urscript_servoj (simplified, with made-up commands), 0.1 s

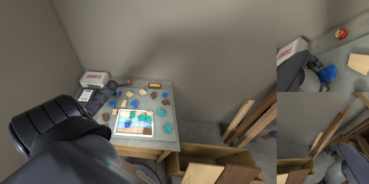R joints 52 73 -25 118 -109 90 -146, 488 -363 438, 0 0 -100, 100 0 0, 96, tips 15 -12 123, 21 106 124, 4 106 125, -13 107 122, -28 104 102. L joints -8 31 15 95 6 -68 47, 426 540 60, 0 0 -100, -60 -80 0, 18, tips 15 -23 124, 15 -68 125, 6 -44 67, -9 -40 59, -21 -40 53. Torso joints 829. Head 40 50. Camera 110 49 736, 49 41 -77, 64 -77 0
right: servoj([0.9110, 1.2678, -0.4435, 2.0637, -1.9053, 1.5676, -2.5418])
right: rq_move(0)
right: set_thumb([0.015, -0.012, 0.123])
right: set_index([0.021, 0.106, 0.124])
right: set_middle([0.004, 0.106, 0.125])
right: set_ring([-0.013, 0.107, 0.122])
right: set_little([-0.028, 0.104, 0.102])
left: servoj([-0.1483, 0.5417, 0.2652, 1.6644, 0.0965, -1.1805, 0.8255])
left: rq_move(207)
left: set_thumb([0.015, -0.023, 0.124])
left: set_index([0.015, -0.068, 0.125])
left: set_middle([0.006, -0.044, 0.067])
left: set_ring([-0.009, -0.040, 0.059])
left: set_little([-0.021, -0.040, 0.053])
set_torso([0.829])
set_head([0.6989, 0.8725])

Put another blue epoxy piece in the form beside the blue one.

right: servoj([0.9111, 1.2675, -0.4436, 2.0645, -1.9058, 1.5678, -2.5411])
left: servoj([-0.2923, 0.6463, 0.2460, 1.7491, 0.3244, -1.0195, 0.6226])
left: rq_move(247)
left: set_thumb([0.017, -0.042, 0.119])
left: set_index([0.018, -0.049, 0.119])
left: set_middle([0.006, -0.044, 0.065])
left: set_ring([-0.009, -0.041, 0.058])
left: set_little([-0.021, -0.040, 0.052])
